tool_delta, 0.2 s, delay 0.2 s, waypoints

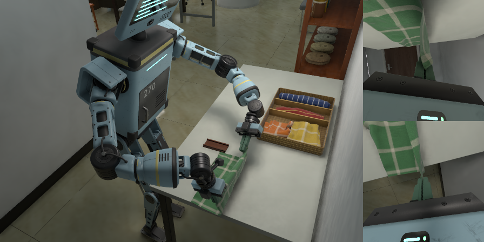R 66 907 710, 25 96 11, 86 -17 -48, 2. L 214 915 989, -41 47 -78, 76 -31 -58, 2. Base. Camera 1825, -4 60 80, 100 7 0

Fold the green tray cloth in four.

R496513477498500501498 L483513496499500500498 B500500500
